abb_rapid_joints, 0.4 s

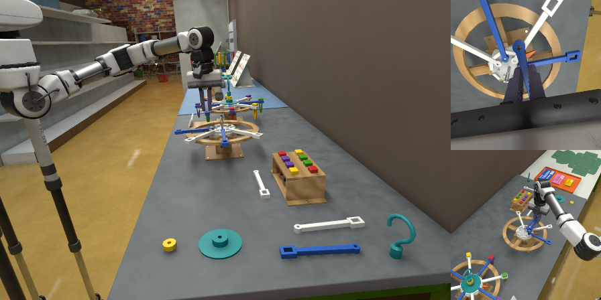R joints -58 104 83 88 80 101 50, 772 134 190, -1 10 -100, -99 -14 0, 11. Torso joints 607. Base. Camera 896 -827 402, -7 93 -36, 100 5 -6
MoveAbsJ [-57.6,104.2,83.2,88.4,80.2,100.6,50.3], vmax, fine, tool0;
g_MoveTo 10.9;
Set_torso [607.2];
Set_base [0.0,0.0,0.0];

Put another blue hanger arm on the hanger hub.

MoveAbsJ [-57.1,104.3,86.5,72.8,84.9,100.9,67.3], vmax, fine, tool0;
g_MoveTo 0.0;
